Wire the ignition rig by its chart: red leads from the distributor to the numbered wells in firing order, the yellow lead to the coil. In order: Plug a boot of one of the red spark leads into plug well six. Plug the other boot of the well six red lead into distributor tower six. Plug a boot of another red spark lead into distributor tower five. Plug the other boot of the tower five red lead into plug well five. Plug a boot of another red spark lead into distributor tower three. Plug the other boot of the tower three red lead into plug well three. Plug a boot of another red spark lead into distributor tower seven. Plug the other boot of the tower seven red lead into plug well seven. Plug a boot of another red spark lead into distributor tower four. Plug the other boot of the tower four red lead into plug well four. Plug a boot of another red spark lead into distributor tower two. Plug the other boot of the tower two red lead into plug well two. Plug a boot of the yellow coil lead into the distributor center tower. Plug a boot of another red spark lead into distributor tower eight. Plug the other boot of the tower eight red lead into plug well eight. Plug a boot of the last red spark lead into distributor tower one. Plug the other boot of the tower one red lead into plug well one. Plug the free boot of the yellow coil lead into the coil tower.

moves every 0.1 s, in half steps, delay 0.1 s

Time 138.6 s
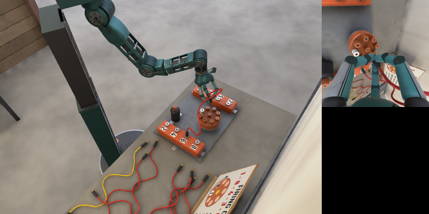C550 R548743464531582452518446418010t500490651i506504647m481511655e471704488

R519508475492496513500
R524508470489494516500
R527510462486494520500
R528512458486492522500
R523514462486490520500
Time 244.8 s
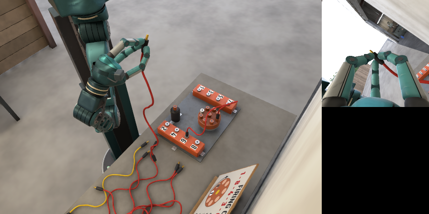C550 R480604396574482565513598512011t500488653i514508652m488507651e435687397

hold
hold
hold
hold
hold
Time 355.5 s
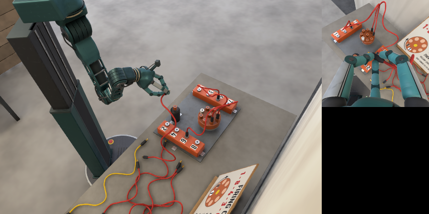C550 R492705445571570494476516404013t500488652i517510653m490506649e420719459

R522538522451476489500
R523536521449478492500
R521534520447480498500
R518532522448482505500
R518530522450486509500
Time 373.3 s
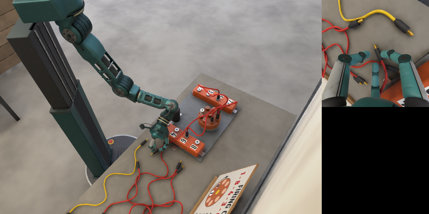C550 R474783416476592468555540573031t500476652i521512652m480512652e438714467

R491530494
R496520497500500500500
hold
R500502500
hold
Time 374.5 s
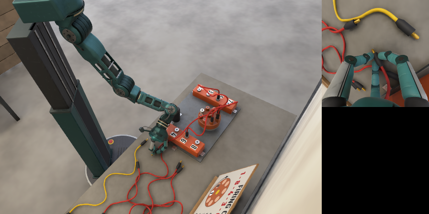C550 R472788415476591467555541573014t500487653i514508651m487507650e440713466

Rt500504499
Rt500505498
hold
Rt500506497
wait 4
R500502500
hold
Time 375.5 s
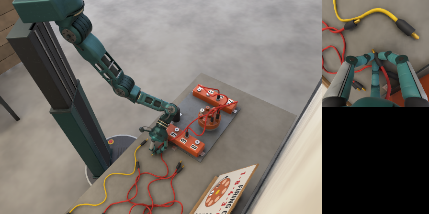C550 R472788415476591467555541573013t500488653i514508651m487507650e440713466

hold
hold
R500498500
R500494500
R500488500
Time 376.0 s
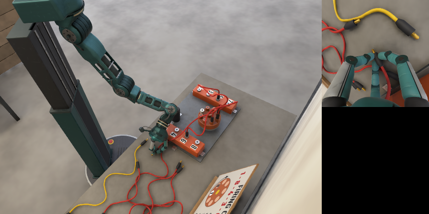C550 R472788415476591467555541573013t500488653i514508651m487507650e440713466

R500482500
R498478500
R498480500
R500484500
R500490500
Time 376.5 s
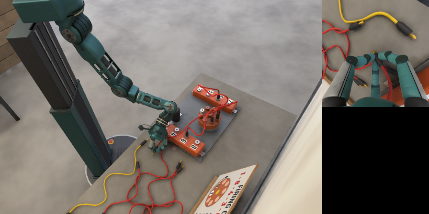C550 R472783415476591467555541573011t500489652i514508651m488507649e437715467

R500496500
hold
hold
R500496502497502493500
R497492504495504485500
R495490505492508478500
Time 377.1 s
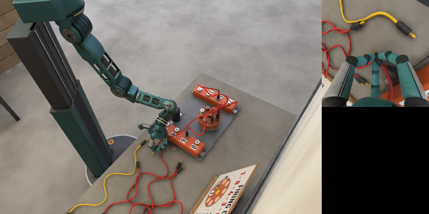C550 R472782415478592466557540572011t500489652i514508651m488507650e436715467

R495486505491510472500
R495484507490514466500
R493482507489516461500
R493480507488518455500
R492480509487520451500
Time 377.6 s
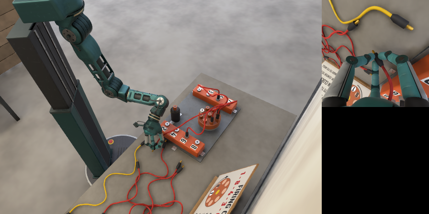C550 R472778417501591459575526561011t500489652i514508651m488507650e424720471

R492480509489522451500
R494482509491524451500
R494482509493524452500
R494484509493524452500
R494484509495526452500
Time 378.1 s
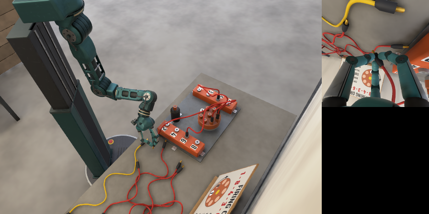C550 R471772419531580448590493543011t500489652i514508651m488507650e408722476

R494484511497528453500
R496482511499528451500
R494482509501528453500
R494482509503530454500
R496482511505530454500
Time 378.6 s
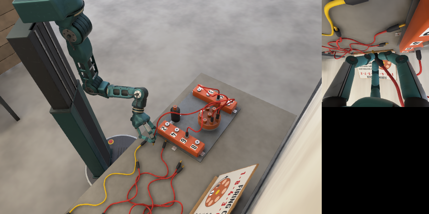C550 R470767421546561436587455520011t500489652i514508651m488507650e396722480

R498482512505530454500
R496482511506532456500
R496482511510534457500
R495480513512534457500
R497478514514534458500
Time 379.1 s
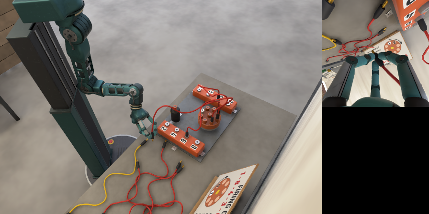C550 R469762424547547425564423492011t500489652i514508651m488507650e389721481

R495478513516534460500
R497478516520534461500
R497478516521534463500
R497476516521536465500
R495474517523536466500
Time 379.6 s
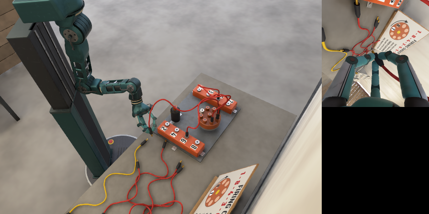C550 R468756428538544419527411464011t500489652i515508651m488507649e386721481

R496472520526536468500
R494472523528536471500
R494470529529536473500
R493468537529536475500
R492462551522526482500
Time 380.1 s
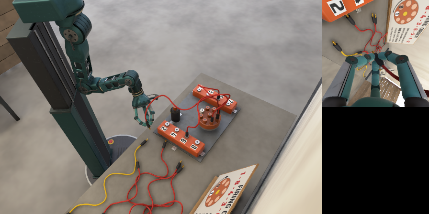C550 R466749435524556421487421440011t500490652i515509651m489507649e387721481

R490460565514516490500
R489464569
R492472566502502498500
R494482554
R496488542t500498501
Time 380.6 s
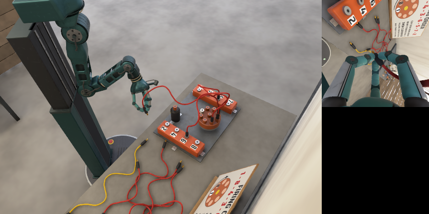C550 R463741451520562424475428435011t500490652i515509651m489506649e389721476

R498494524t500496501
Rt500495502
Rt500496501
Rt500499500
Rt500502499
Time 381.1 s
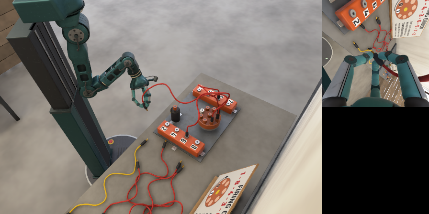C550 R463739455520562424475428435014t500485654i515509651m489506649e390721475

hold
hold
B508500500
B523500500
B539500500
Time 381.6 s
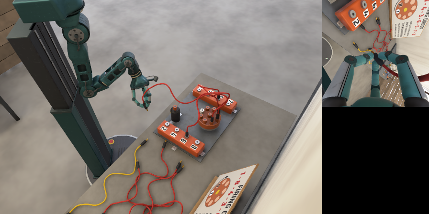C550 R464739455520562424475428435013t500486653i515509651m489506649e391721475

B549500499
B552500499
B548500499
B537500499
B520500500
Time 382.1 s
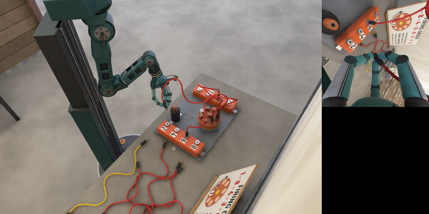C550 R491740455519562424476428435013t500486653i515509651m489506649e415721475

hold
hold
hold
R502500500
hold
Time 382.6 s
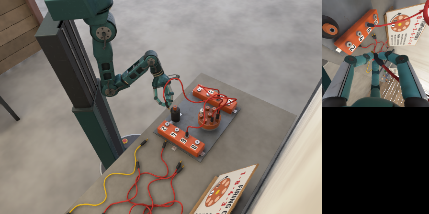C550 R491739455520562424475428435013t500486653i515509651m489506649e419721475

hold
hold
hold
hold
hold
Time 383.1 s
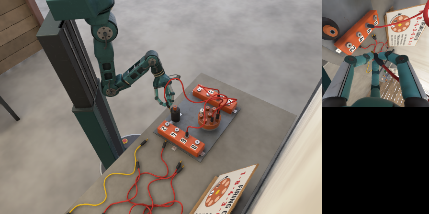C550 R492739455520562424475428435013t500486653i515509651m489506649e420721475

hold
hold
hold
hold
hold
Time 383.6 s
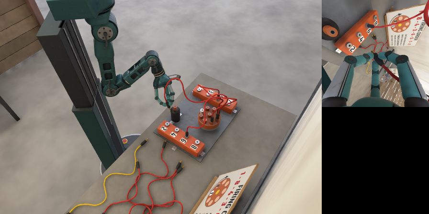C550 R492740455519562424475428435013t500486653i515509651m489506649e420721475

hold
hold
hold
hold
hold
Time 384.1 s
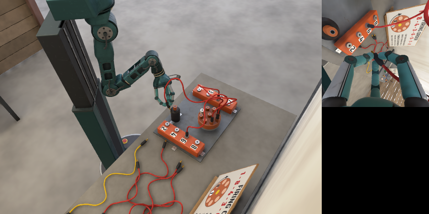C550 R492739455519562424475428435013t500486653i515509651m489506649e420721475

hold
hold
hold
hold
hold
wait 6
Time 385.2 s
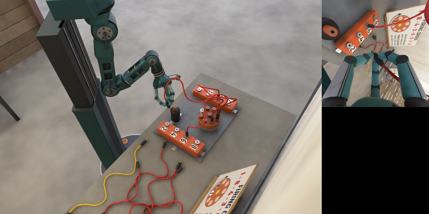C550 R492739455519562424475428435013t500486653i515509651m489506649e420721475

hold
hold
hold
hold
hold
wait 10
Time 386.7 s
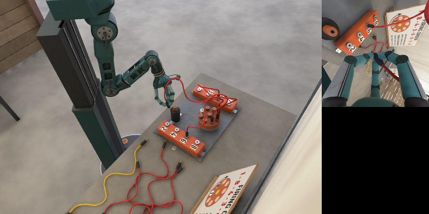C550 R492739455519562424475428435013t500486653i515509651m489506649e420721475

hold
hold
hold
hold
hold
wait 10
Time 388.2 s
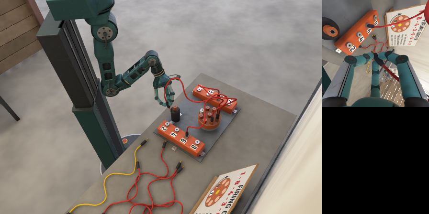C550 R492739455519562424475428435013t500486653i515509651m489506649e420721475

hold
hold
hold
hold
hold
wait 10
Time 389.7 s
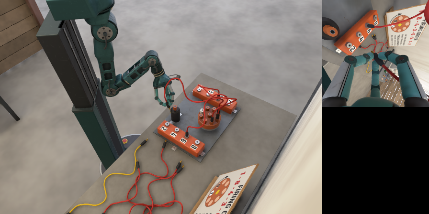C550 R492739455519562424475428435013t500486653i515509651m489506649e420721475

hold
hold
hold
hold
hold
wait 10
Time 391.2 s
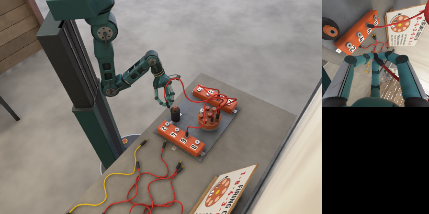C550 R492739455519562424475428435013t500486653i515509651m489506649e420721475

hold
hold
hold
hold
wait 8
R504498513500498500500
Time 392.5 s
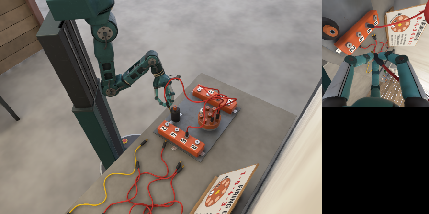C550 R492739455519562424475428435013t500486653i515509651m489506649e420721475

R509496530500494498500
R514494543501492496500
R516494554503490494500
R520494567505486495500
R524494576505484495500
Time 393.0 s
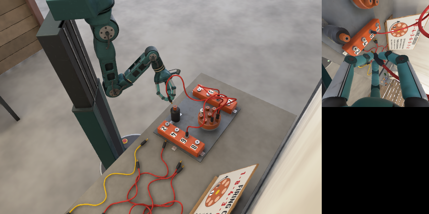C550 R496738466526562426478430433013t500486653i515509651m489506649e423722474

R527494586507482495500
R531496593509482496500t500502500
R535500594511482498500t500503499
R540502591510484500500t500505499
R549506586509488504500
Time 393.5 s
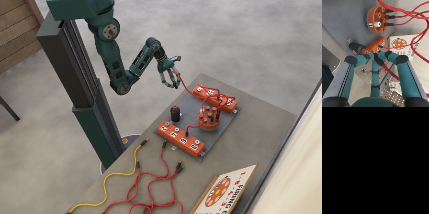C550 R504738489539566436487435425012t500487653i515509651m489506649e433722478

R560510580506490509500t500505498
R570514572506494513500
R575518567503496519500
R576524561500498524500
R575528555498498530500
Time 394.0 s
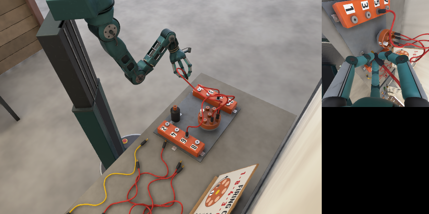C550 R521742509535573441499437422012t500488653i515509651m489506649e451719492

R573536544497496536500
R571542534499494536500
R573548522500496524500
R576552508
R566544482
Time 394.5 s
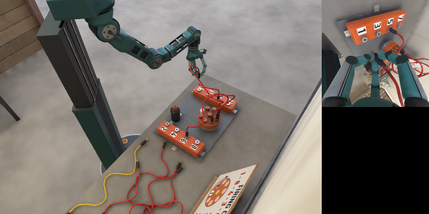C550 R540752519516578439517437424012t500488653i515509651m489506649e476705505

R553532455
R536522440
R521516441
R510516455
R506518471
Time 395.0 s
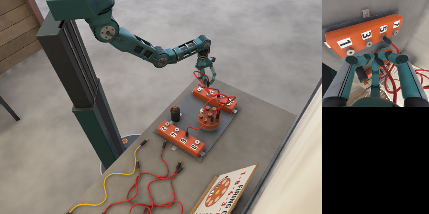C550 R551759507516578440517438424012t500488653i515509651m489506649e485701502

R503516486
R501512496
hold
R500502500
hold
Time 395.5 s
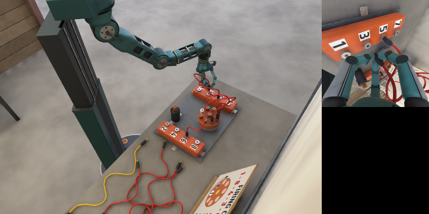C550 R551763504516578440517437424012t500488653i515509651m489506649e484702500

hold
hold
hold
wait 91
R500514500501494506500
R502528500502488511500
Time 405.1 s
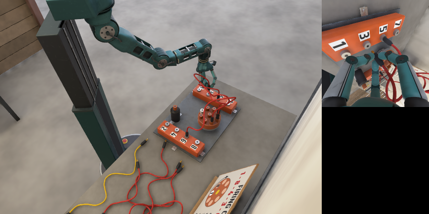C550 R552763504516578440517437424012t500488653i515509651m489506649e484702500

R502526500500490508500
R500516500
R500510500
R500508500
R500508500
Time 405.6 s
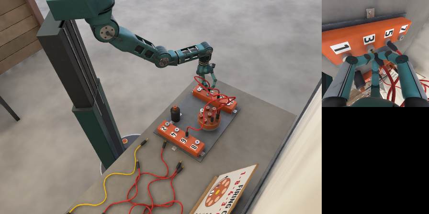C550 R552768504516579441525439425012t500488653i515509651m489506649e487699500

R500510500
R500512500
R500512500
R498510500
R498510498
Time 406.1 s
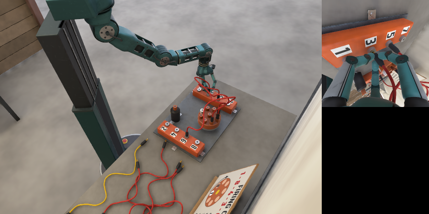C550 R552770504516579441525439425011t500489653i515509651m489506649e488699501

hold
hold
hold
R498504500
hold
